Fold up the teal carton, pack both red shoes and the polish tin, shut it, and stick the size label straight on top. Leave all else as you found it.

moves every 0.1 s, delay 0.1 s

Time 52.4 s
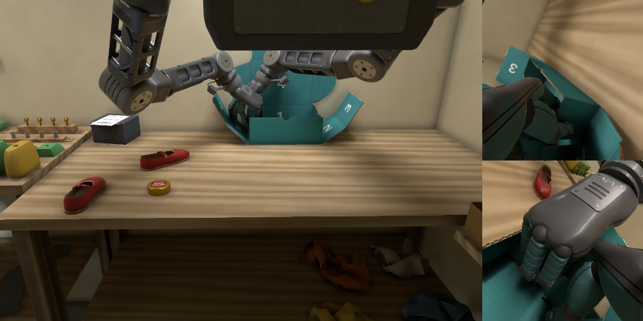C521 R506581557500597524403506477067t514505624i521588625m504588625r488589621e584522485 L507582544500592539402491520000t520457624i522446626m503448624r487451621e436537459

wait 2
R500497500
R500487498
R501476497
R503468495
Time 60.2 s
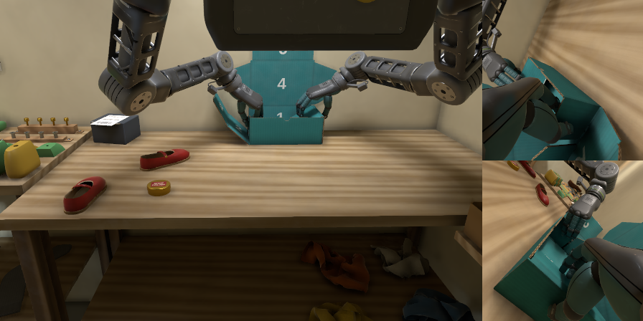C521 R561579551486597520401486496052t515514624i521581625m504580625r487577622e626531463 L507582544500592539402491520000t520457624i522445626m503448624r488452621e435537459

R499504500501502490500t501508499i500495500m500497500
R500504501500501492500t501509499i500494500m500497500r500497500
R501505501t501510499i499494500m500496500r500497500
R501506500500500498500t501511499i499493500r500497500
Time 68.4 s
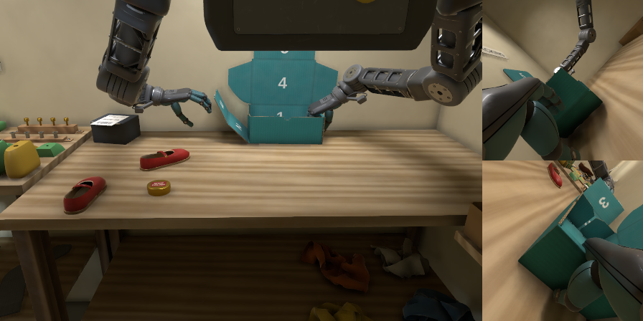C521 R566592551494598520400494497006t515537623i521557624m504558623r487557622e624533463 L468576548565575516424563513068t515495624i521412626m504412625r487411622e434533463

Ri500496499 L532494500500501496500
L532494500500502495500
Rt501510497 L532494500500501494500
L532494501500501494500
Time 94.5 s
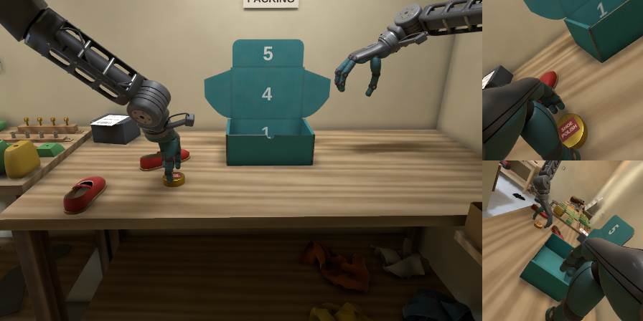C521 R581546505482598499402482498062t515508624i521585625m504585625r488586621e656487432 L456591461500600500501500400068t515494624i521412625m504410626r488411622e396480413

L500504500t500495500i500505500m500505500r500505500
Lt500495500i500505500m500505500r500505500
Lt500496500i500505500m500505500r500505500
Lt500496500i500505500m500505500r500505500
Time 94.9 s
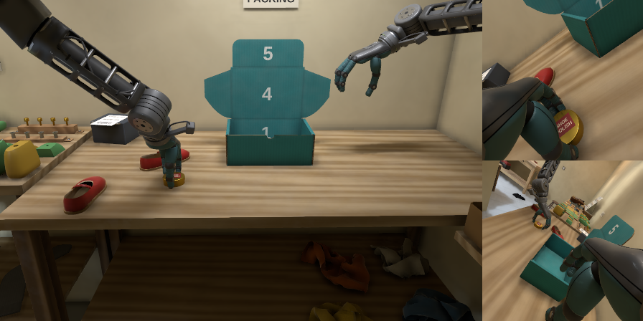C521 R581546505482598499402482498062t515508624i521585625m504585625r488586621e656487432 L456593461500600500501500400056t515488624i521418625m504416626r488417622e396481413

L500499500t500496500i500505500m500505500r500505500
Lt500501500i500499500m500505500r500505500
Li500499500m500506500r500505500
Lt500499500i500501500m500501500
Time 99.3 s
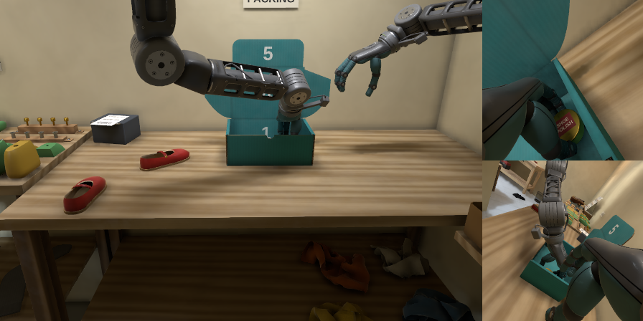C521 R581546505482598499402482498062t515508624i521585625m504585625r488586621e656487432 L537591506500600500501500400048t515484624i522421625m504422626r488429622e458517442

hold
L500500500
hold
Lt503473494i498518497m500510498
Lt501491499i499506499m500504499
Lt500501500i500499500m500499500r500499500
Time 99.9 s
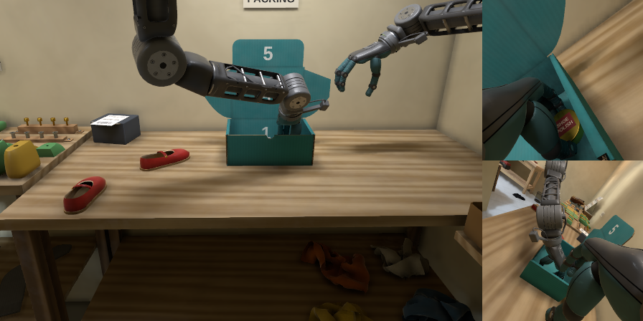C521 R581546505482598499402482498062t515508624i521585625m504585625r488586621e656487432 L537592506500600500501500400048t515484624i521421625m504422626r488429622e458518442

Lt500503500i501497500m500497500r500496500
Lt500504500i501495500m500495500r500494500
Lt500517499i500484500m500484499r500481500
Lt500518499m500483499r500481501
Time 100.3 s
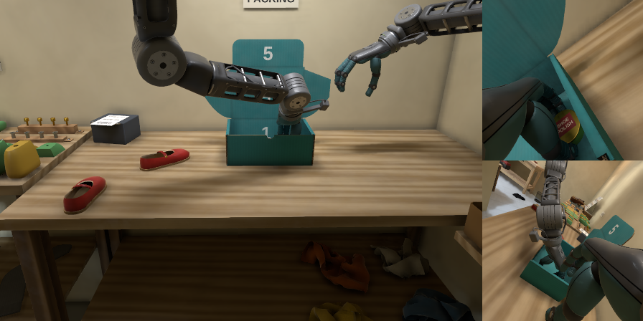C521 R581546505482598499402482498062t515508624i521585625m504585625r488586621e656487432 L537592506500600500501500400057t515489625i522416625m504418626r488424622e458518442

Lt500513500m500488500r500483500
Lt500504500i499497500r500491499
Lm500499500
hold
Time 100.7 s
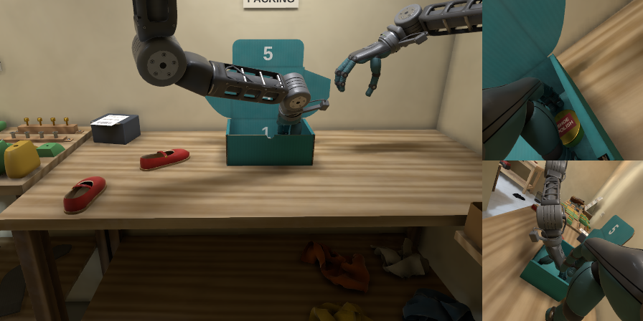C521 R581546505482598499402482498062t515508624i521585625m504585625r488586621e656487432 L537592506500600500501500400087t515505624i521402625m504403626r488403622e458518442

hold
L500498500
L500486500
L500471500
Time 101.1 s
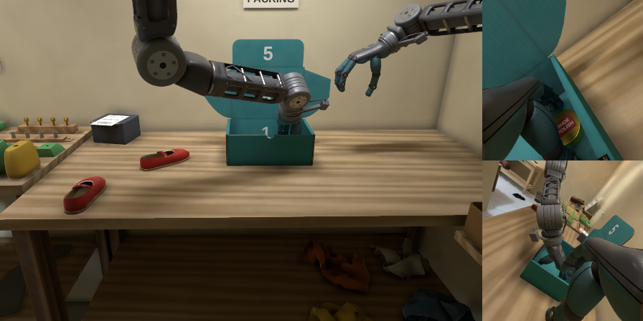C521 R581546505482598499402482498062t515508624i521585625m504585625r488586621e656487432 L537590506500600500501500400087t515504624i521402626m504403625r488402621e457517442

L500459500e489498503
L499452500e489497505
L495449500501499501500e489497504
L489452498501497501500e488497501
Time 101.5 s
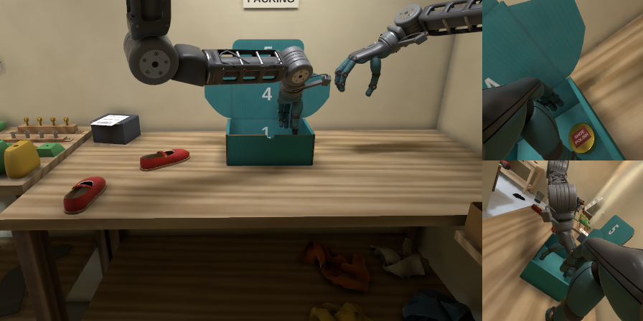C521 R581546505482598499402482498062t515508624i521585625m504585625r488586621e656487432 L536570506500600501501501400087t515504624i521402626m504403625r488402621e453516443

L471465495502493501500e478497493
L452479492503488502500e468496484
L440491490504485502500e462495478
L439495490505485502500e461492477
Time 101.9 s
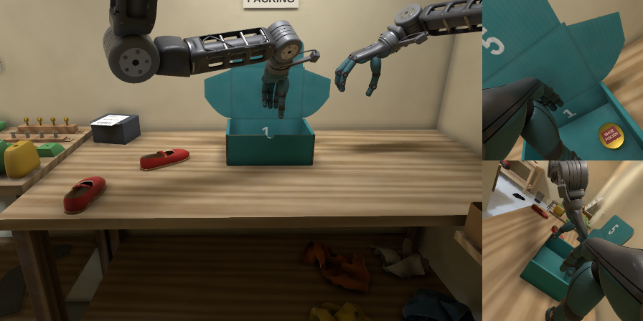C521 R581546505482598499402482498062t515508624i521585625m504585625r488586621e656487432 L519559504498600505517505402087t515504624i521402626m504403625r488402621e440515438

L439497491505485502500e462489477
L439499491504484503500e464486477
L439502490504484503500e466484477
L439505490505485502500e467482478
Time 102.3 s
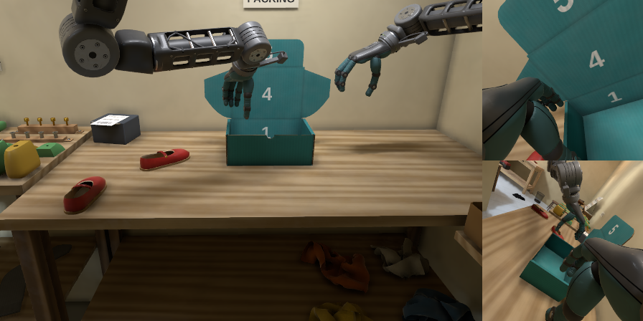C521 R581546505482598499402482498062t515508624i521585625m504585625r488586621e656487432 L492559500493599511538513408087t515504624i521402626m504403625r488402621e424509428

L439508490505485502500e468481479
L439510491504485503500e472480481
L440512491504485503500e475479483
L441514491504485502500e478479485
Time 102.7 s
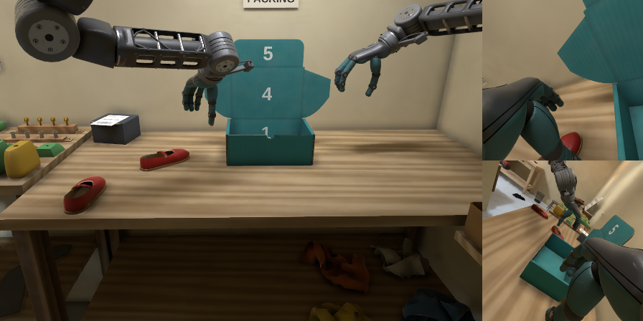C521 R581546505482598499402482498062t515508624i521585625m504585625r488586621e656487432 L466562497487598516556521420087t515504624i521402626m504403625r488402621e412500420

L445516491504486502500e482482487
L452519492504488502500e488487490
L470525495503492502500e498498494
L487528498501496501500
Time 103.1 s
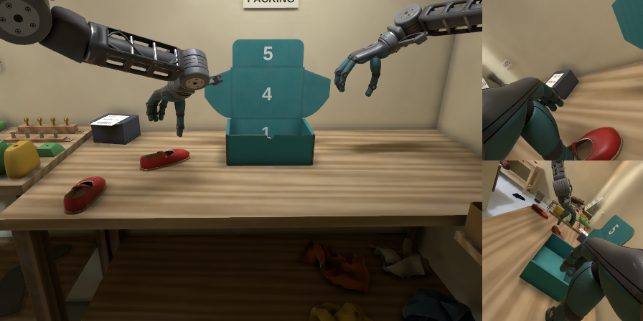C521 R581546505482598499402482498062t515508624i521585625m504585625r488586621e656487432 L446571494482596519568526432087t515504624i521402626m504403625r488402621e406495416

L498519499
hold
L500500500
hold
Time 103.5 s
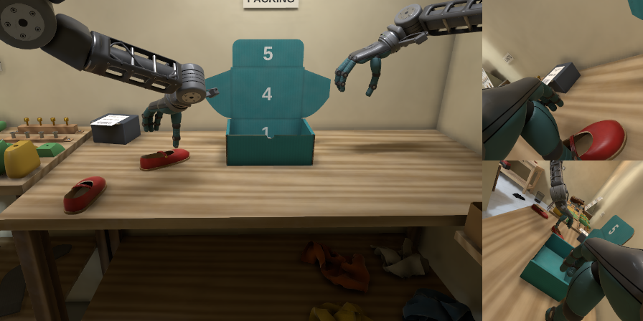C521 R581546505482598499402482498062t515508624i521585625m504585625r488586621e656487432 L446575494481596519569526433087t515504624i521402626m504403625r488402621e408497416

hold
hold
L499511500t500494500i500504500m500505500r500506500
L498523499
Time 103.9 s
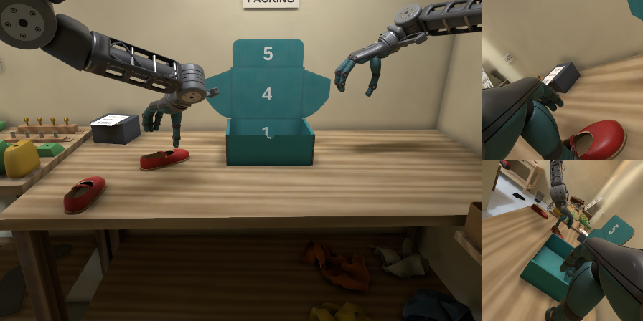C521 R581546505482598499402482498062t515508624i521585625m504585625r488586621e656487432 L445577494481596519569526433084t515503624i521404626m504404625r488404621e408497416

L499527499t500494500i500504500m500505500r500506500
L499525499t500495500i500504500m500505500r500506500
L499523500t500494500m500505500r500506500
L500520500t500495500i500504500m500505500r500506500
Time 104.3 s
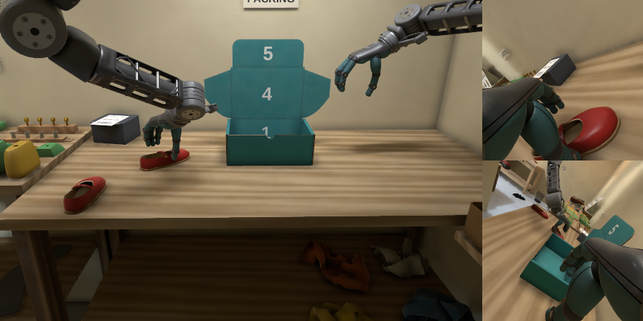C521 R581546505482598499402482498062t515508624i521585625m504585625r488586621e656487432 L445588494481596519569526433070t515495624i521409626m504411625r488412621e413501415

L500511500t500495500i500504500m500505500r500505500
L500504500t500495500m500505500r500505500
Lt500495500i500504500m500505500r500505500
Lt500495500i500504500m500505500r500505500
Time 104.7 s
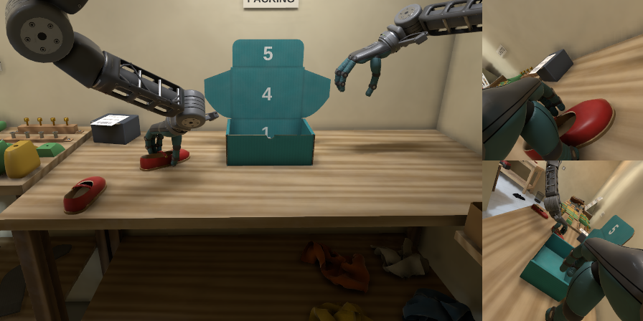C521 R581546505482598499402482498062t515508624i521585625m504585625r488586621e656487432 L445591494482597518569526432060t515490624i521413626m504417625r488419621e414502415

Lt500495500i500504500m500505500r500505500
L499500500t500495500i500504500m500505500r500505500
Lt500500501i500504500m500505500r500499500
Lt500501500i500504500m500499500
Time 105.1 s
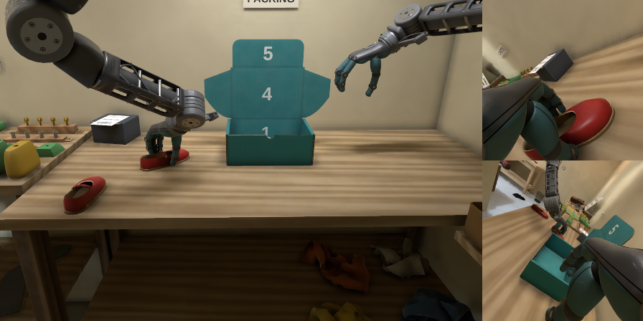C521 R581546505482598499402482498062t515508624i521585625m504585625r488586621e656487432 L445591494482597519569526433053t515489625i521419626m504422626r488422621e414502415

Li500505500m500499500
Li500505500
Lt500495500i500502500m500502500
Lt500490499i500503499m500503499r500501500
Lt500489499i500505499m500504499
Lt500489499i500507499m500504499
L500493500t501489499i500508499m500505499r500501500e495496503
L500481500t501488499i500509499r500502500
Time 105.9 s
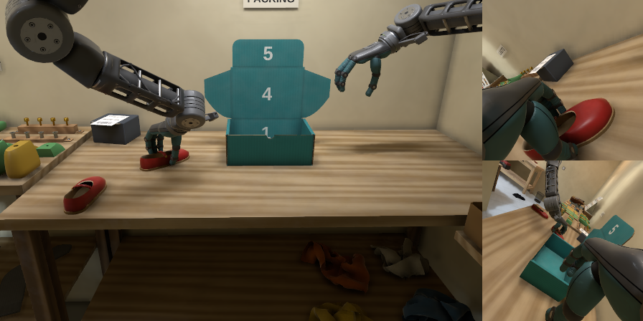C521 R581546505482598499402482498062t515508624i521585625m504585625r488586621e656487432 L445590493481597518569526433049t515486624i521422625m504422625r488422621e413502416

L499467501500502500500t501486498i500509499m500505499
L499455500500503500500t501484498i500509499m500505499r500502500
L504448501500506500500
L513447504500508500500t501482497i500511498m500506499r500502500e481479504
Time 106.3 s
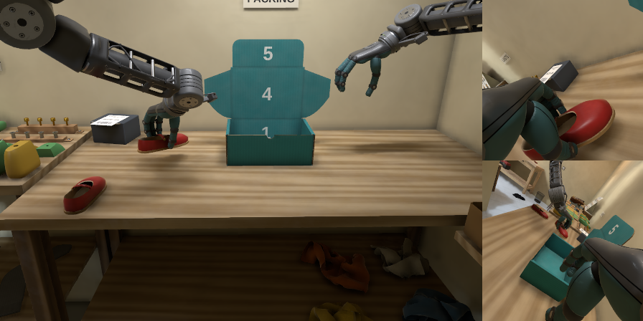C521 R581546505482598499402482498062t515508624i521585625m504585625r488586621e656487432 L446572494483597519566526429047t515485624i521423625m504423625r488423621e405494415

L527457509500512500500
L542473514500515500500t501480497i499512498m500507499r500502500
L553489516500516500500t501479496i499513498m500507499r500503500
L557497517501517500500t501478496m500507499e523524515
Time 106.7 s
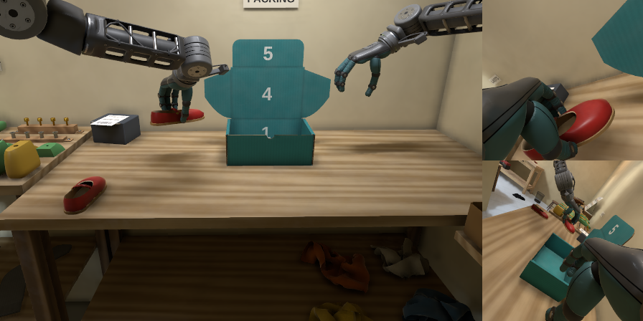C521 R581546505482598499402482498062t515508624i521585625m504585625r488586621e656487432 L462560498486597522550526418045t515485624i520424625m504425625r488425622e407495419

L556500517501517500500t501476496i500514498m500508499r500503499e524523518
L555501518500517500500e525521519
L556501517500517499500e526520519
L556501517500517499500e527517520
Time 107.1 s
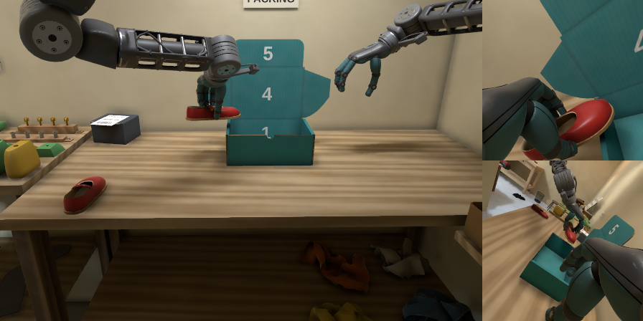C521 R581546505482598499402482498062t515508624i521585625m504585625r488586621e656487432 L486560506492596525528526408044t516484625i521424625m504425625r488426621e417505427

L554502517500516500500e527515521
L552501516501515500500e526513522
L547501515501514499500e523510520
L540500512500512499500e520507518
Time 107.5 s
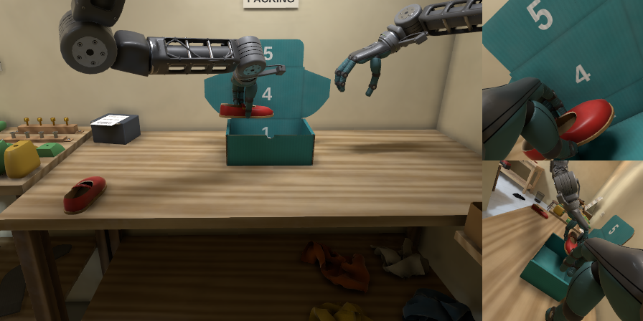C521 R581546505482598499402482498062t515508624i521585625m504585625r488586621e656487432 L508561512498596527507527404044t516484625i521425625m504425625r488426621e429511435

L528500508500509500500
L513500504
hold
L499499500500500499500
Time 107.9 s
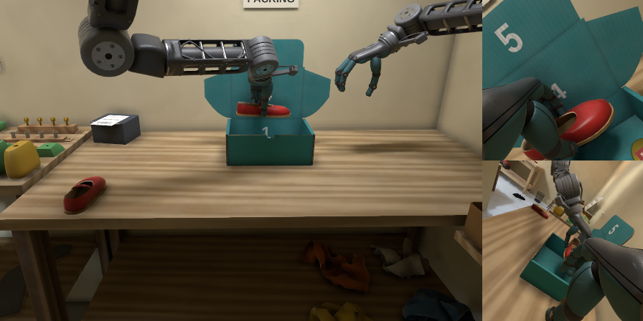C521 R581546505482598499402482498062t515508624i521585625m504585625r488586621e656487432 L516561514499596527500527404044t516484625i521425625m504425625r488426621e433512439

L500499500
L500508500
L498522499t500476495m501507498r500502500
L497536499
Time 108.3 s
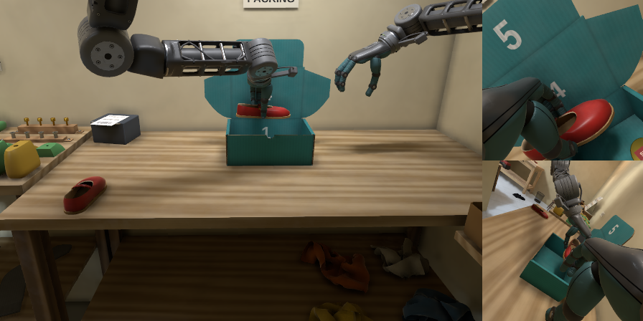C521 R581546505482598499402482498062t515508624i521585625m504585625r488586621e656487432 L515565515500596527500527404044t515484625i521425625m504425625r488426621e433512438

L496545500e508504497
L497545500e509504499
L497538500e510504499
L498530499e509504499
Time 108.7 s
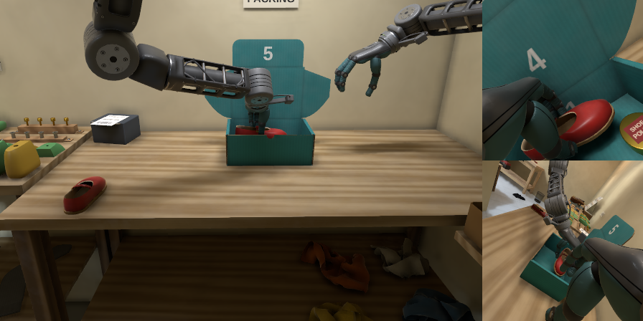C521 R581546505482598499402482498062t515508624i521585625m504585625r488586621e656487432 L514583515500596527500527404044t515484625i521425625m504425625r488426621e437514437

L498523500
L498515500
L499506500
hold
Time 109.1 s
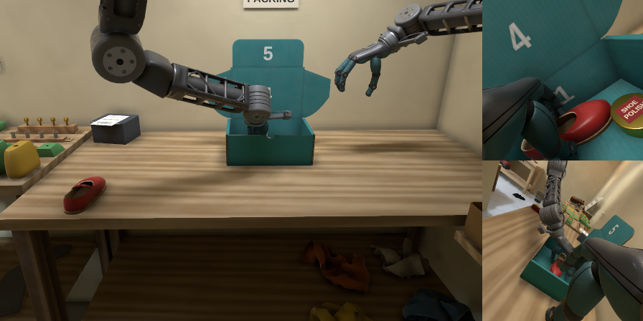C521 R581546505482598499402482498062t515508624i521585625m504585625r488586621e656487432 L513590514500596527500527404044t515484625i521425625m504425625r488426621e439515437

hold
hold
L500500500t500482497i500510499m500506499
L500500499t500494500i500503500m500502500r500501500
L500500498t500501500i500499500m500499500r500499500
